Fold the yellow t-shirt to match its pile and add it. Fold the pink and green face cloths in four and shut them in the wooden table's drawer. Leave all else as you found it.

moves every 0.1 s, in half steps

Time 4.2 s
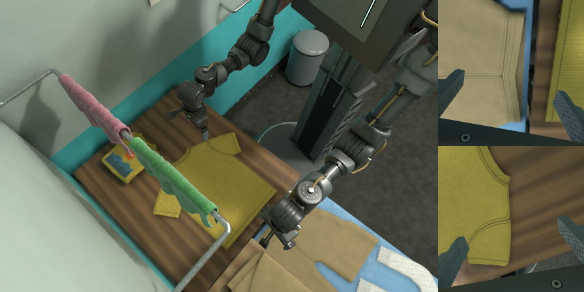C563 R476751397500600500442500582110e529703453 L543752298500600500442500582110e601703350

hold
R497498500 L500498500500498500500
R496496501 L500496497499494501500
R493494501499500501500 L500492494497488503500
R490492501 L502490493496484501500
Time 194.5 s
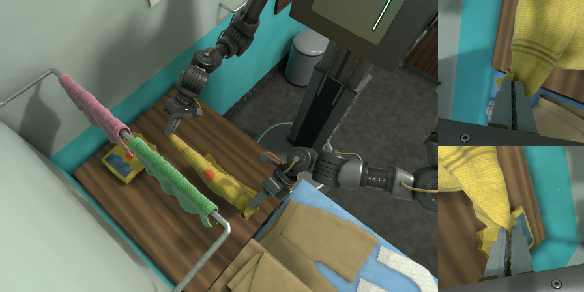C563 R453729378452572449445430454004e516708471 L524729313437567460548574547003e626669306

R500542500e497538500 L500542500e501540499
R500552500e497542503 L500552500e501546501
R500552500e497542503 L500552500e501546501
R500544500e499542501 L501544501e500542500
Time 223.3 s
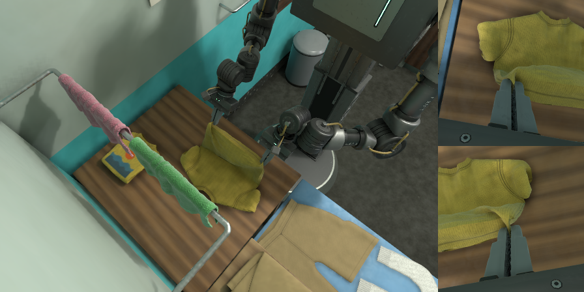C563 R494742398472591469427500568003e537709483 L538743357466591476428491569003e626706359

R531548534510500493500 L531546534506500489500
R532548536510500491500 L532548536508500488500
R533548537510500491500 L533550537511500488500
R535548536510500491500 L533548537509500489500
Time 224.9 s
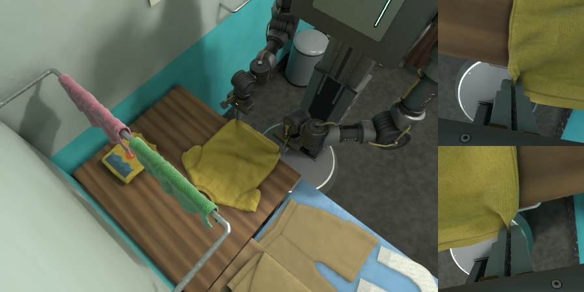C563 R518776425494600494427500568003e564708490 L562776383493600495426498568003e635709368

R520522522504500496500 L520520522505500493500
R522520521504500496500 L520520522505500493500
R517516519506500495500 L519516521504500496500
R509510513 L511510512503500497500
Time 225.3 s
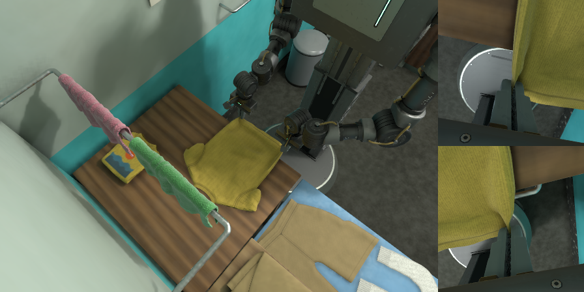C563 R522780429497600497426500568003e567708491 L566780388496600498426499568003e637709371

hold
L500500500
R500500500
hold
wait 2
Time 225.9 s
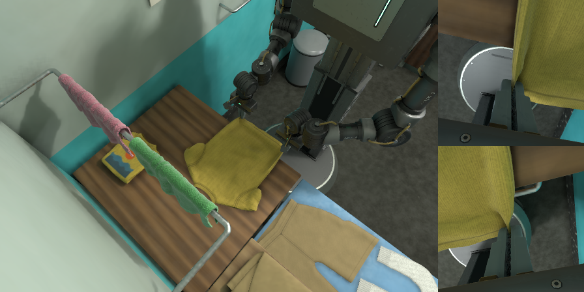C563 R523780429498600497427500568003e567708491 L567780388497600498426499568003e637710371

R501498501 L499498501
hold
hold
hold
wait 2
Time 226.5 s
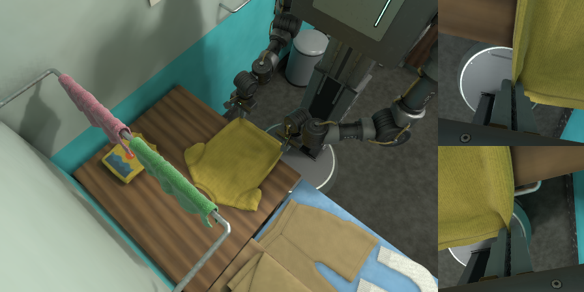C563 R523780429498600497427500568003e567707492 L566780388497600498426499568003e637710371

R496504498501500499500 L499502496501500499500
R492506494503500497500 L498506491502500496500
R490506492503500497500 L496506490502500496500
R489504491503500497500 L495504488502500496500
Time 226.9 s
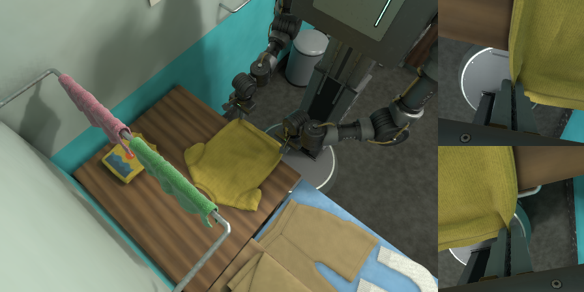C563 R522781428499600499427500568003e566708489 L566780387499600499426500568003e635710372

R489502488 L492502488
R491500490 L489500488
R489498488 L489500488
R488498487 L488500487
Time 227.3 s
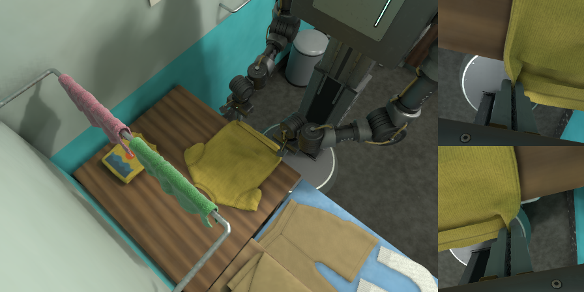C563 R519781426500600500427500568003e564709486 L564781384500600500426500568003e633709372

R488500487 L488500487
R488500487 L488500487
R488500487 L488500487
R488500487 L488498487
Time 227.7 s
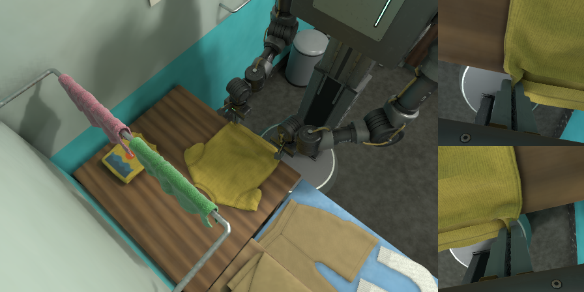C563 R517781423500600500427500568003e561710483 L561781381500600500426500568003e630709371

R487500485 L487498485
R485500484 L488500484
R487500485 L485500484
R487500485 L485500484
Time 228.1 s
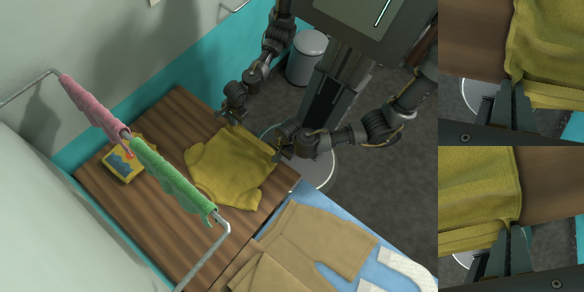C563 R514781420500600500427500568003e559710480 L558781378500600500426500568003e628708370

R485500484 L485500484
R484500482 L485500484
R484500482 L484500482
R485498484 L484500482e480492483
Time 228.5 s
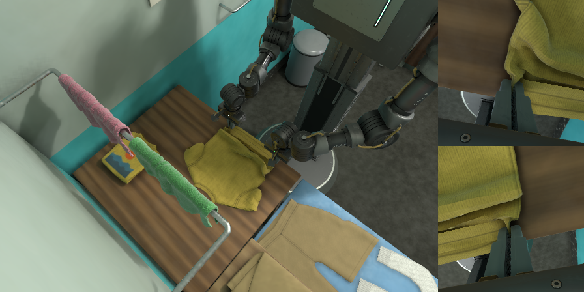C563 R510781416500600500427500568003e556711476 L555781375500600500426500568003e624707368

R490500492 L489500488
R495500497
hold
hold
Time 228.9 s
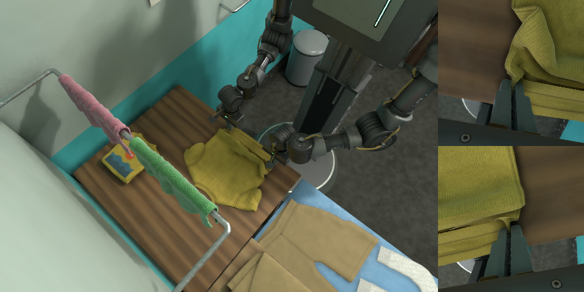C563 R509781415500600500427500568003e555711475 L554781373500600500426500568003e622706366

hold
R500500500
Le491494484
Le482488468
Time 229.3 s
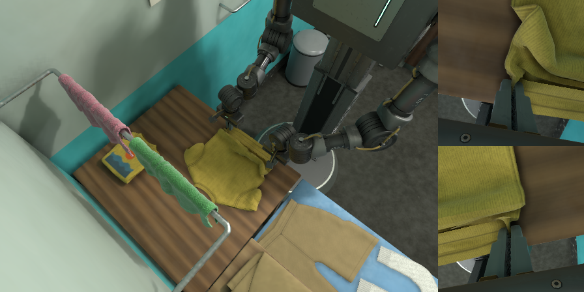C563 R509781415500600500427500568003e555711475 L554781373500600500426500568003e622706365

Le477484459
Le474480459
Le473478457
Le470476457
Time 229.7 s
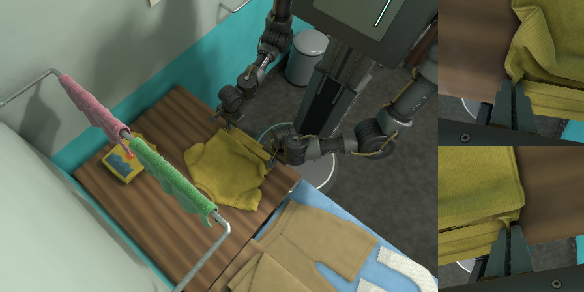C563 R509781415500600500427500568003e555711475 L554781373500600500426500568003e616702356

Le470474457
Le470472460
Le468470461
R500500503500500500529 L501500499500500500529e476476470
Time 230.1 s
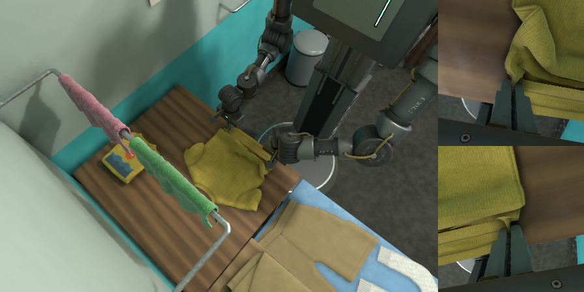C563 R509781415500600500427500568003e555711475 L554781373500600500426500568003e610696348

L504498499
R500500506 L507498499
R498498507 L507498499
R498496507 L506498497
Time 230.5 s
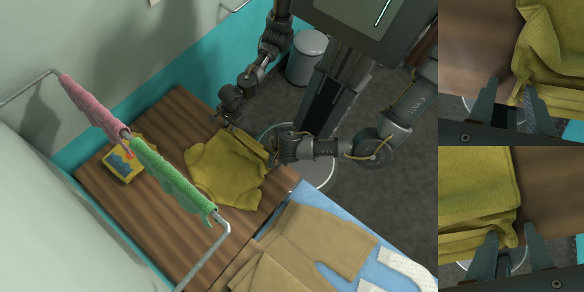C563 R509781416500600500427500568032e556710475 L555781373500600500426500568032e610695345

R497496505503500500500 L504498496
R496498504 L504496496
R496498504 L504496496
R497492503499498501500 L504492496500502500500
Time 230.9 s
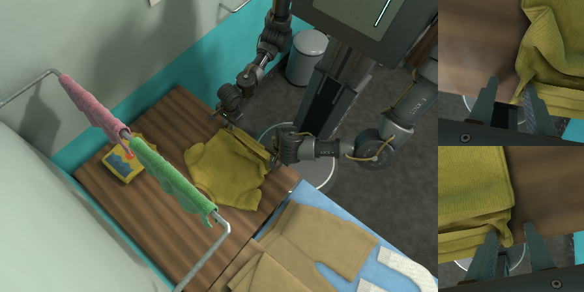C563 R508780417500600501427499568032e555711476 L556780372500600500426500568032e611695345

R496484504497496503500 L504484496499506501500e502494485
R494474503497494503500 L503474495498506504500e503490479
R494464503497494503500 L502466493498506504500e504490480
R493460501497494503500 L502460493498506504500
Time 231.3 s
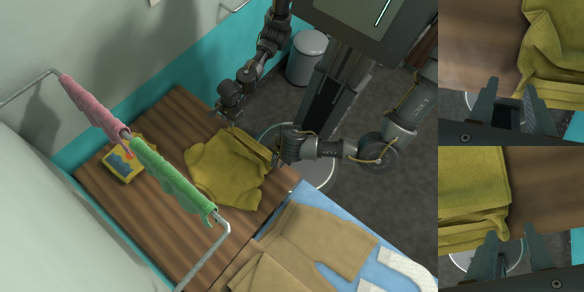C563 R507775418498600499424499565032e554710479 L557775371497600499429499571032e612693341

R493460501497494503500 L500458492497506503500
R489462497497490503500 L498462489497510503500e487480474
R484464491498482504500 L494464484497518503500e477466462
R474466480497476505500 L486466475497522503500e471456456
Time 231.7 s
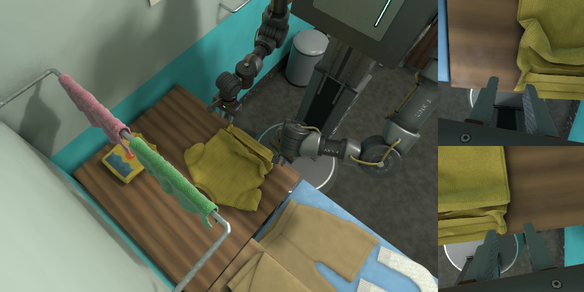C563 R505766417495600496419498559032e551710482 L556766368494600497435499576032e610689336

R467466473498476504500 L476466465497524503500e466448453
R459466464498476504500 L468466456494524503500e462438451
R453466456498476504500 L463466450494524503500e460432453
R452470452498476504500 L460468450497524503500e463430456
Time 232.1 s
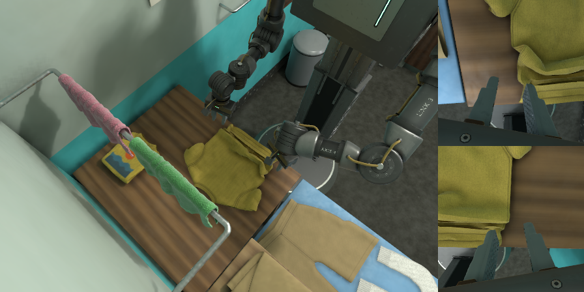C563 R496759410493600494410496543032e546711475 L550759360491599495450500587032e602677326

R450470451498476504500 L459470445497524503500e471440464
R452472452497476505500 L457472447497524503500
R456474454497476505500 L460474453497524503500
R460478458498474504500 L463478458496526501500
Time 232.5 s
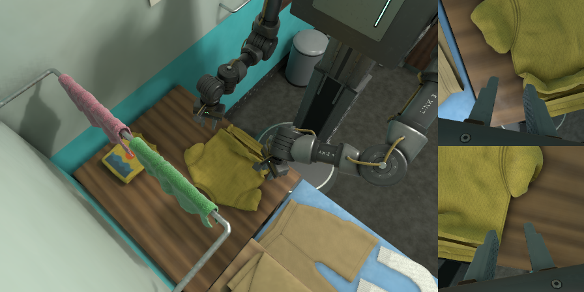C563 R486754400491599491404494526032e539710465 L541753349488599494466502594032e597667320

R464478460503472503500 L465478461496528498500
R469480463504472502500 L465482464497530497500
R471482462503470503500 L465482467497530497500
R472484460503470503500 L463482468497530497500
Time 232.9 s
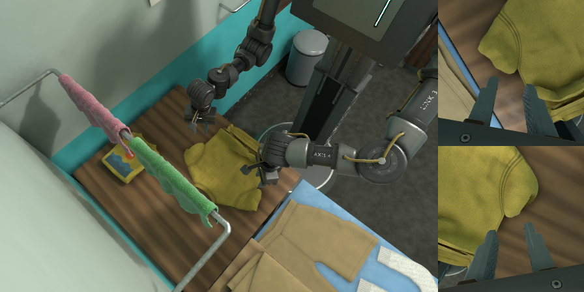C563 R479749391491599491400492505032e533707455 L533749341489599494488504599032e592660319

R472484460504470502500 L465484470497530497500
R475484460503470500500 L463486471497528497500
R478486461503470500500 L462486472497528497500
R478488461504470502500 L462488472497530497500
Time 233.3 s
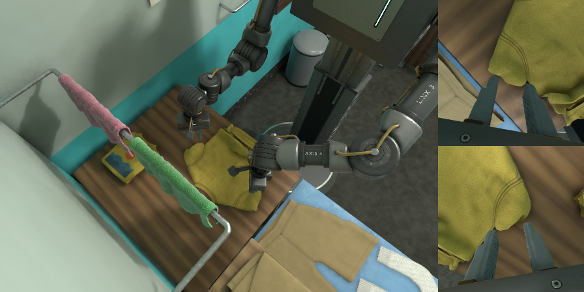C563 R473746383493599492402491482032e527704446 L525746335490599495509506599032e586655321

R478490461504472502500 L463490474497530497500
R485494468501478501500 L471494480499522499500
R494496484 L485496489497512500500
hold
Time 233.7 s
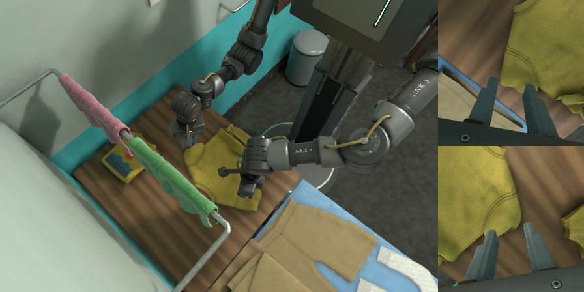C563 R470745376493599493406491467032e523701440 L519745331491599495526507596032e580651324

R501498501500500500500 L501498501500500500500
hold
hold
R499506499 L500506500
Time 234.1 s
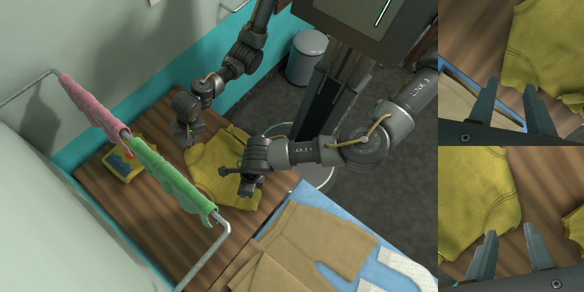C563 R470745377493599493406491467032e523701440 L519745331491599495526507596032e580651324

R500516500e499516501 L500518500e499510499
R500532500e499534501 L501532501e499528499
R501546501e500544503 L501546501e500544500
R500552500e500544503 L500550500e500548503
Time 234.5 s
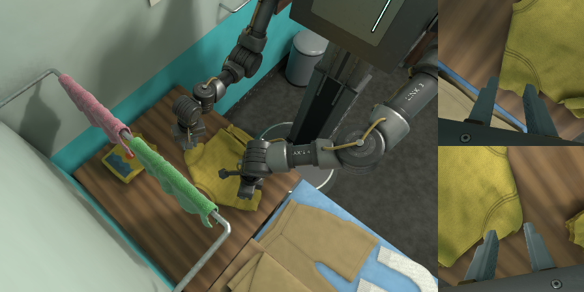C563 R470751377493599492406491467032e523706441 L519751331491599495526507596032e580657325

R500552500e501544501 L500550500e500546503
R500544500e500542500 L500544500e500542500
R500540500e500542500 L500542500e501542499
R500536500e500542500 L500538500e500540497
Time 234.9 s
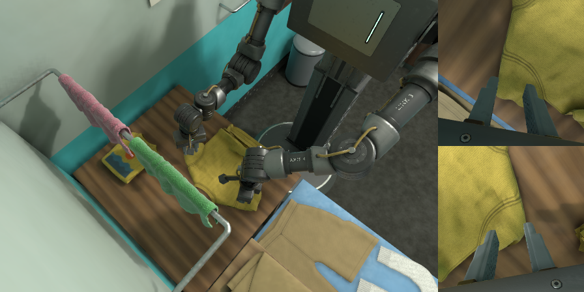C563 R470761377493599493406491467032e523715441 L519761331491599495526507596032e580666325

R500528500e499542499 L500528500e502534493
hold
hold
hold
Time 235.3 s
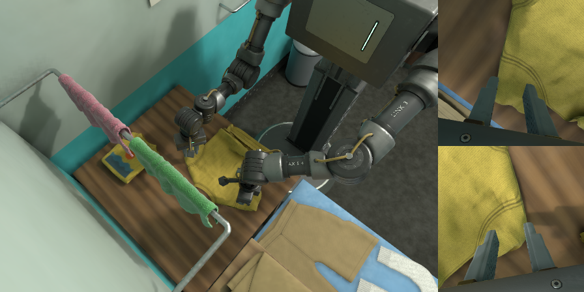C563 R470765376493599493406491467032e522721440 L519764331491599495526507596032e580670324

hold
hold
R497512500501500499500 L500512497501500499500
R496520498504500496500 L500522494503500497500
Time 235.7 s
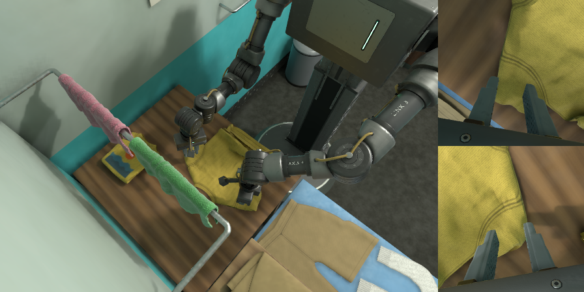C563 R470766377493600493406492467032e522720440 L519765331491600496526507596032e580671325

R495524497504500496500 L500526494504500496500
R495524497504500496500 L500524497503500495500
R494524500503500495500 L502524496503500495500
R494524500503500495500 L500524494504500496500
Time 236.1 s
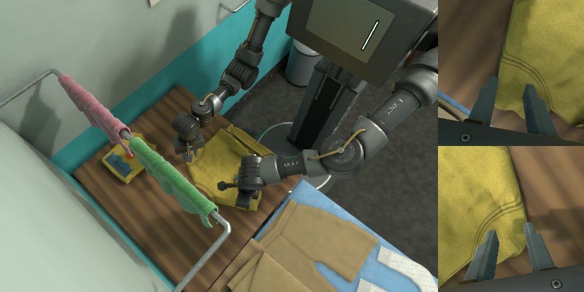C563 R469771376497600496406496467032e520719438 L519771330495600498526503597032e577673329

R495524497504500496500 L500524494504500496500
R495524497504500496500 L502526496503500495500
R493524498503500495500 L502528496503500495500
R493522498503500495500 L500526497504498496500
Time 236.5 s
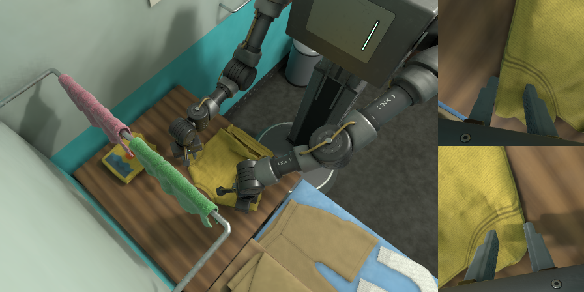C563 R467776376501600499406501467032e518716435 L520776329498600502526499597032e572676338

R496522498504500496500 L503528497504498496500e470516568
R496520498503500497500 L500522494e478518563
R497514500503500497500 L496508493500502497500
L497500497
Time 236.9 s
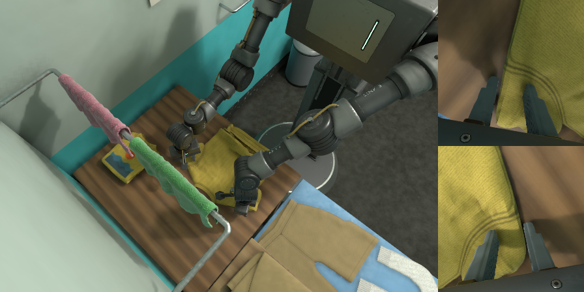C563 R466780375504600502406504467032e515714432 L519780328501600504525496597032e567679351

hold
R500500500
hold
R500502500 L500502500
